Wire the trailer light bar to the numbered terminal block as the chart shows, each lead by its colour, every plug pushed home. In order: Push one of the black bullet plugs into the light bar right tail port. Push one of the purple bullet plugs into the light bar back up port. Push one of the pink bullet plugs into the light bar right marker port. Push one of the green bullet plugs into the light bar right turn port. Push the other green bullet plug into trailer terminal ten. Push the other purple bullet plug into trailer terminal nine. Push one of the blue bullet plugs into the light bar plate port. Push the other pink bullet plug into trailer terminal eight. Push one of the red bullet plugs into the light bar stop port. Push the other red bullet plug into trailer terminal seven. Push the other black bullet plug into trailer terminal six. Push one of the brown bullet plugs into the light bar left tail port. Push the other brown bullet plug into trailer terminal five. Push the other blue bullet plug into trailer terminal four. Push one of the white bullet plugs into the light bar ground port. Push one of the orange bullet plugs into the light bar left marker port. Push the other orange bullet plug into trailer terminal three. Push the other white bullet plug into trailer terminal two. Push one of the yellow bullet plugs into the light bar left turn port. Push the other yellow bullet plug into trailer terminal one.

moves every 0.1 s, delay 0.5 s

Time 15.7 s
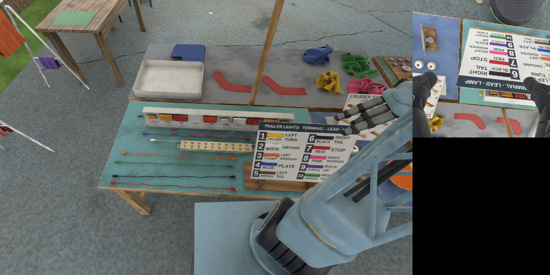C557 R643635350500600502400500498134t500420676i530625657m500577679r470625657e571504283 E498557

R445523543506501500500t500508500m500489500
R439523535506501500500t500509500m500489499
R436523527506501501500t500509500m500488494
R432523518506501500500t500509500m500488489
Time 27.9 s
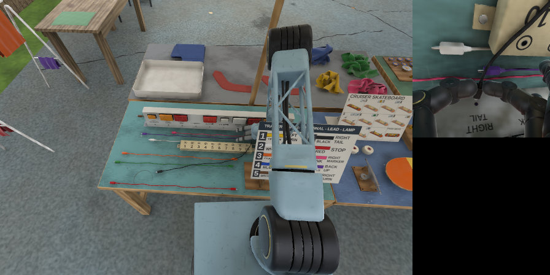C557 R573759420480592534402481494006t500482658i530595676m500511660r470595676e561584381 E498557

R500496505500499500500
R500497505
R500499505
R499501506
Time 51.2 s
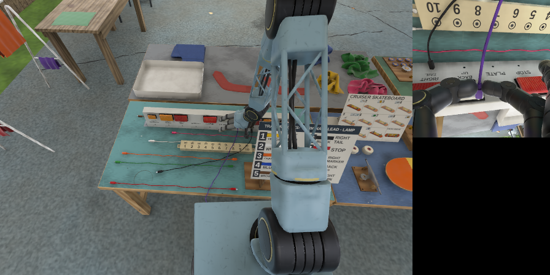C557 R545725414484593533402483500004t500483658i530594677m500510661r470594677e549549362 E498557

R505552510501502500500m500488493
R502538511t500508495m500486491
R500521507t500509495m500485491
R500508502t500510494m500484490
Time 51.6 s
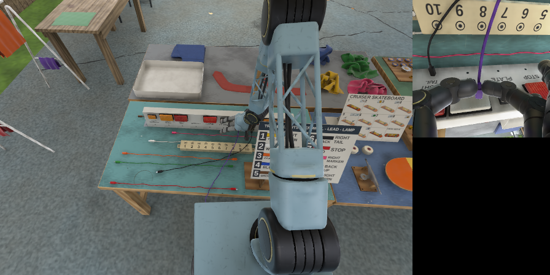C557 R548735416484593533402481503004t500483658i530594677m500510661r470594677e550558369 E498557

hold
Rt500507496i500499500m500488493
Rt500504497m500492495r500499500
hold
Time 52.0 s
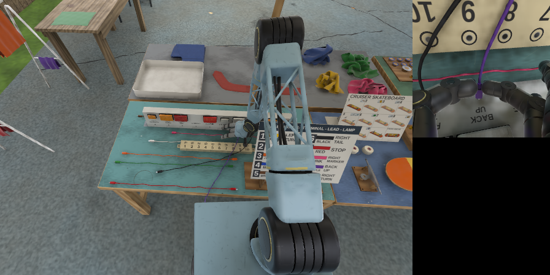C557 R551757421484593534402481506004t500483658i530595677m500510661r470594677e550579379 E498557

R500499500
R500498502r500501500
R500497504
R501496506
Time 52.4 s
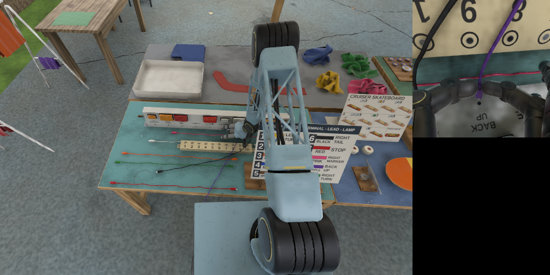C557 R551759421484593534402481506004t500483658i530594677m500510661r470594677e549581380 E498557

R501496506
R500498505
R499501505
R500502505
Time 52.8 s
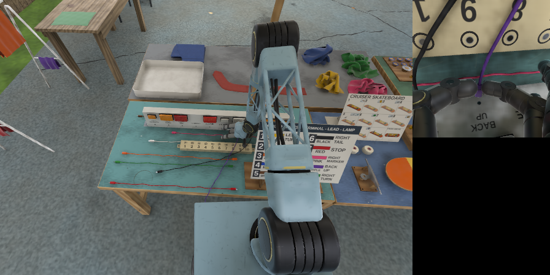C557 R551758422484593534402481506004t500483658i530594677m500510661r470594677e549581380 E498557

R500502505
R501501503
R500501502499500500500t500506497i500501500m500491495
Rt500507497m500489494
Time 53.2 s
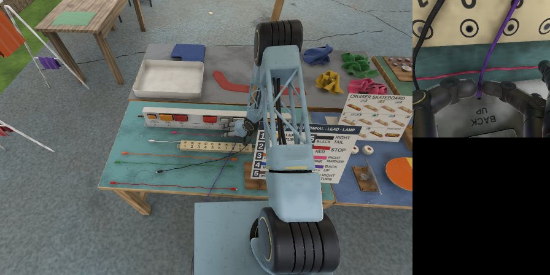C557 R551757424484593534402481506004t500483658i530594677m500510661r470594677e551580379 E498557

Rt500508496m500488493
R500500501m500486492
Rt500509495m500485491
Rt500510495m500484490
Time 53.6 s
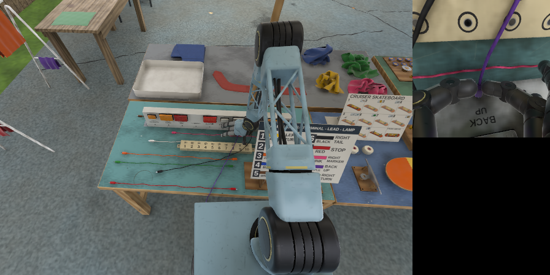C557 R551758425484592534402481506004t500483658i530594677m500510661r470595677e552581380 E498557

hold
R500499499500501500500r500499500
R500498497
R500497497
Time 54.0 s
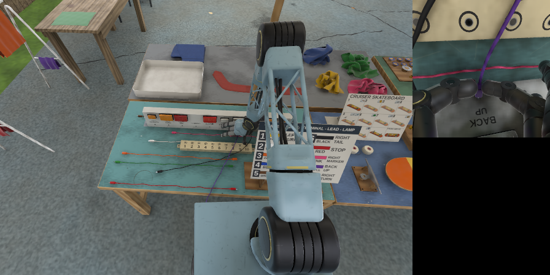C557 R551758425484593534402481505004t500483658i530595677m500510661r470595676e553581380 E498557

R500496499t500509495i500499500m500486491
R500497501t500506496m500490494r500499500
R500499502t500504497m500492495
R500501503
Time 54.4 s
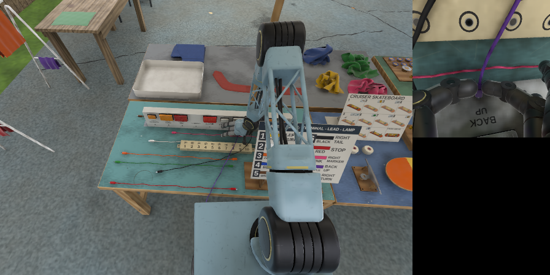C557 R551758425484593534402481505004t500483658i530595677m500510661r470595676e553580380 E498557

R500501503t500505497r500501500
Rt500506497i500501500m500490494
Rt500507496m500489493
R499500502500501500500t500508495m500487492
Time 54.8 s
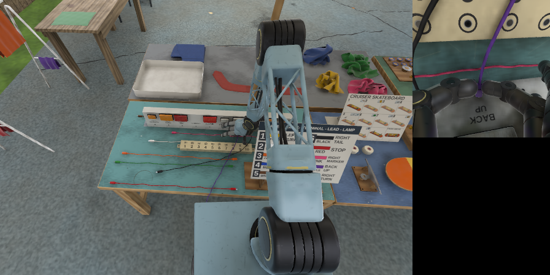C557 R551757425484593534402481506004t500483658i530594677m500510661r470594676e552579379 E498557

Rt500509495m500486491
Rt500510494m500484490
hold
hold
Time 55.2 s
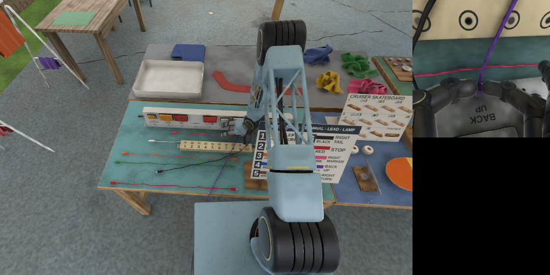C557 R551757425484593534402481506004t500483658i530594677m500510661r470594676e553580379 E498557

hold
hold
hold
R499501503
R499501505
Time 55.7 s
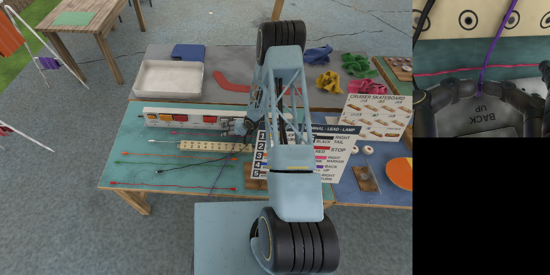C557 R551757425484593534402481505004t500483658i530595677m500510661r470594677e553580379 E498557

R499500506
R500500507
hold
R499500507
R499502507500499500500
R500504507501495500500
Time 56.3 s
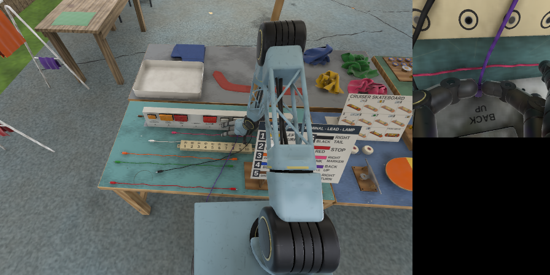C557 R551757426484593534402481505004t500483658i530595677m500510661r470594676e553580380 E498557

R500505507502492500500
R501505506502491500500
R500504506501493500500
hold
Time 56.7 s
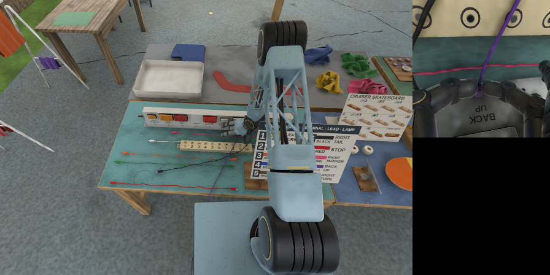C557 R551757426483593534402481504004t500483658i530595677m500510661r470594676e554580380 E498557

R499501507
hold
hold
hold
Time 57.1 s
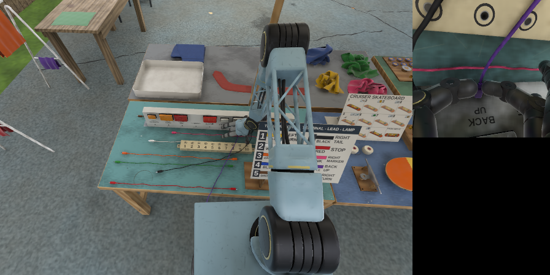C557 R552759427480592534402481492004t500483658i530595677m500511661r470594676e556582380 E498557

R498501507
R496501507
R495502507
R494503505
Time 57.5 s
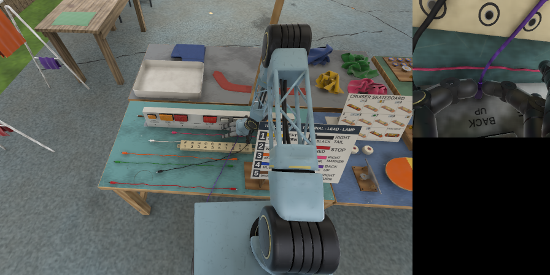C557 R552759427479592534402481491004t500483658i530595677m500511661r470594676e558582381 E498557

R494502506
R495500506
R496499507
R498498507
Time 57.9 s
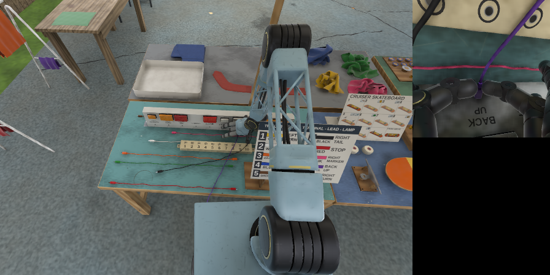C557 R551759428479592534402481491005t500483658i530595677m500511661r470594676e558582381 E498557

R500499508
R501501508
R500503507
R499504507
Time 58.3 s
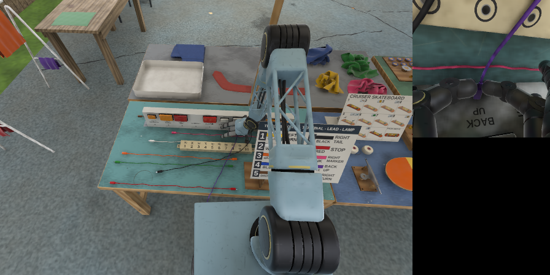C557 R550759428479592534402481491005t500482658i530595677m500511661r470594676e557583381 E498557

R498504508
R497502508
R497501508
hold
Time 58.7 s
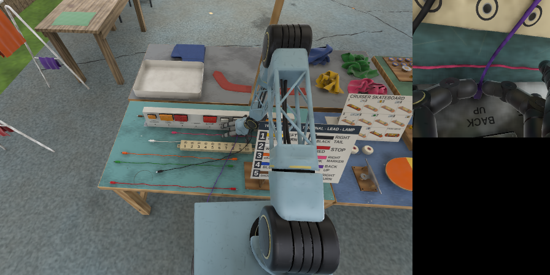C557 R551759429479592534402481491005t500482657i530595677m500511660r470594676e558583381 E498557

hold
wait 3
R499501502500496500500t500507497m500488494
R498500502501493500500t500502499m500496498
R498501502500494500500t500499500m500501500
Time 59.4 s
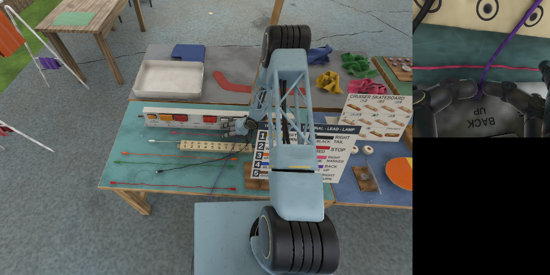C557 R551759429479592534402481491005t500482657i530595677m500511660r470594676e558583381 E498557

R497501503500497501500
Rt500499500
Rt500499500m500501500
Rt500497499m500503500
Rt500493501i500511494m500510500r500511494
Rt500491501i500517491m500510500r500519489
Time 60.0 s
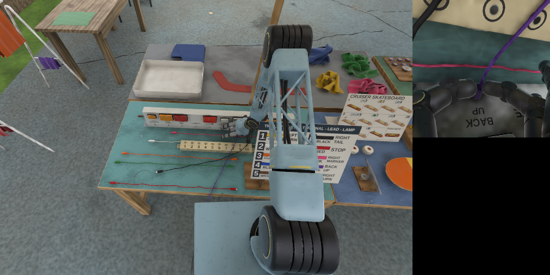C557 R551759428478592533403482485006t500482657i530595677m500511660r470594676e559583381 E498557

Rt500494500i500519489m500507500r500523486
Rt500499500i500516489m500502500r500519488
R500500499t500502500i500512491r500511492
R500500498t500503500i500510492r500507494
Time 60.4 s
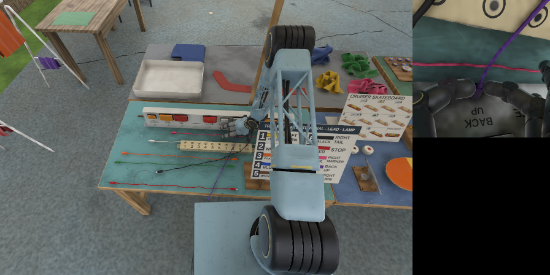C557 R550759429477591533403481485011t500479657i530595677m500513660r470594676e560583380 E498557

R500500498
Ri500503497
hold
hold
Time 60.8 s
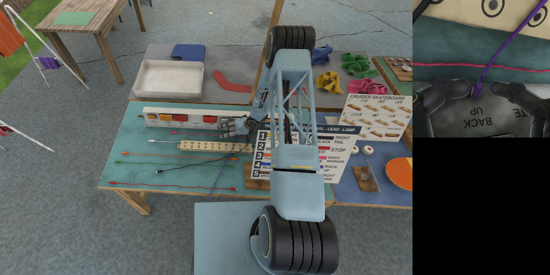C557 R550759429476591533403481485026t500472658i530614666m500522660r470617663e561583380 E498557

R500501497500502498500i500503497
R501502494500504496500t500501500i500503497m500498500
Rt500505500m500495500
R500500498500502498500m500495500
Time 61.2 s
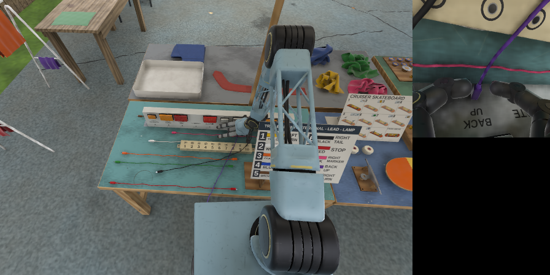C557 R550759428477591533403481485024t500475658i530624658m500522660r470624658e560583380 E498557

Rm500495500
Rt500503500m500495500
R500500500t500503500m500495500
Rt500503500m500495500
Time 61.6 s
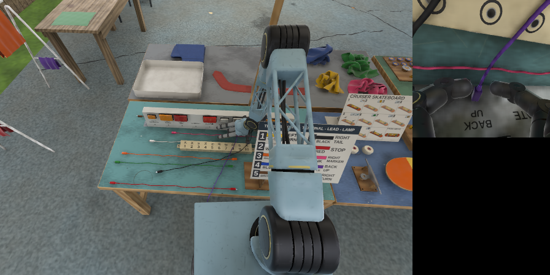C557 R550760427479592533402483487023t500475658i530621660m500522660r470624657e555583381 E498557

Rt500504500m500495500
Rt500504500m500495500
Rt500500499m500499499
Rt500502499i500503497m500496498r500498502
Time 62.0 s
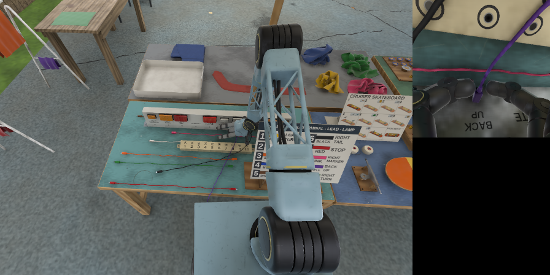C557 R550760427482592534402484489013t500480658i530621661m500516660r470624657e552583381 E498557

Rt500504498i500499501m500493496r500494505
Rt500505498i500495504m500491496r500493506
Ri500493506r500492506
Rt500505497i500492506m500492496r500492506
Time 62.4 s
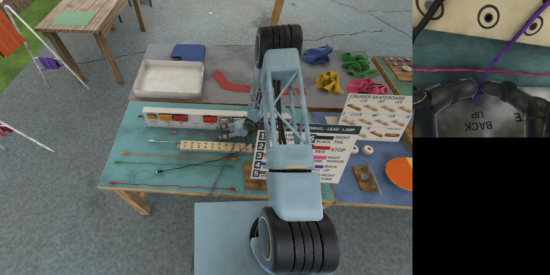C557 R551760427482592534402485489004t500483658i530621661m500511661r470624657e552583381 E498557

Ri500493505r500492506
Rt500506497r500492505
Ri500499501m500492495r500492505
R500500502r500492505
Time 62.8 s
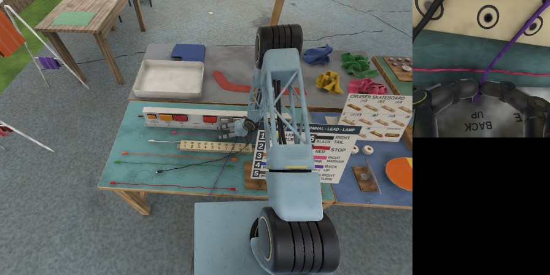C557 R551760427482592534402485489001t500484658i530618663m500509660r470620661e552583381 E498557

R500500504i500501499r500492505
R500499507r500492504
R500499507
R500499508i500497502m500491496r500496502
